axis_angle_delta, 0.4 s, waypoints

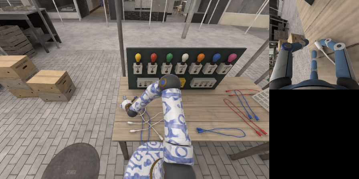R 588 240 37, 77 29 -57, -54 -18 -82, 36, tips 0 -26 147, 22 13 147, -23 13 147. Base. Head 0 46. Camera 21 151 775, 70 0 -72, 0 -100 0

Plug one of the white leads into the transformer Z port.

position: 0.2 -0.1 -2.4; rotation: 0.10 -0.06 -0.99 0.5; thumb: 0.0 0.0 0.0; middle: 0.0 0.0 0.0
base: 0.0 0.0 0.0
